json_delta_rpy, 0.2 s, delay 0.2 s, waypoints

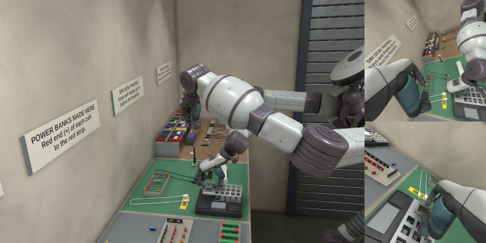R 744 158 67, 3 -1 -100, 100 -2 3, 18, tips 26 31 134, 26 83 136, 9 55 79. L 799 247 383, 0 0 -100, -50 87 0, 10, tips 24 -37 133, 26 -80 136, 9 -55 93. Base. Camera 599 1331 773, 20 -93 -31, -98 -20 -4

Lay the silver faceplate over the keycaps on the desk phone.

{"right": {"position": {"x": 0.0, "y": 0.0, "z": -8.0}, "rotation": {"roll": 0.2, "pitch": 0.0, "yaw": -0.1}, "grip": 0.02, "thumb": {"thumb_x": 0.4, "thumb_y": 10.9, "thumb_z": -4.8}, "index": {"index_x": 1.5, "index_y": -10.9, "index_z": -4.5}, "middle": {"middle_x": 0.0, "middle_y": -0.7, "middle_z": 0.6}}, "left": {"position": {"x": -0.7, "y": -0.3, "z": 0.0}, "thumb": {"thumb_x": 0.1, "thumb_y": -0.1, "thumb_z": 0.0}, "index": {"index_x": -0.4, "index_y": 0.1, "index_z": -0.1}, "middle": {"middle_x": 0.0, "middle_y": 0.2, "middle_z": -0.1}}, "base": {"forward": 0.1, "left": 0.2, "turn_left": 0.0}}
